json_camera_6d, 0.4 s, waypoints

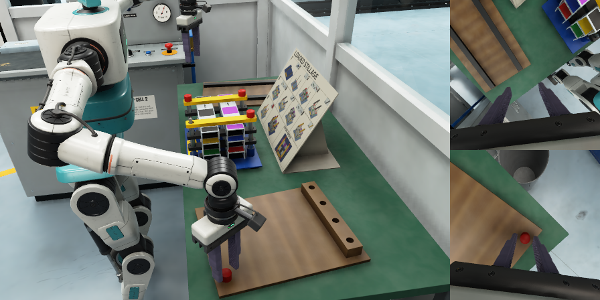R 2 266 835, 4 84 55, -74 39 -55, 39. L -131 -383 1517, 3 84 55, -38 52 -76, 68. Base. Camera 1539, -4 -84 -55
{"right": {"position": [0.002, 0.266, 0.835], "rotation": [0.674, 0.383, -0.632, -0.738, 0.394, -0.548], "gripper": 0.039}, "left": {"position": [-0.131, -0.383, 1.517], "rotation": [0.922, 0.184, -0.340, -0.385, 0.517, -0.765], "gripper": 0.068}, "base": [0.000, 0.000, 0.000]}

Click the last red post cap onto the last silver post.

{"right": {"position": [0.002, 0.280, 0.843], "rotation": [0.672, 0.384, -0.633, -0.739, 0.394, -0.546], "gripper": 0.039}, "left": {"position": [-0.132, -0.383, 1.517], "rotation": [0.922, 0.184, -0.339, -0.384, 0.517, -0.765], "gripper": 0.068}, "base": [0.000, 0.000, 0.000]}
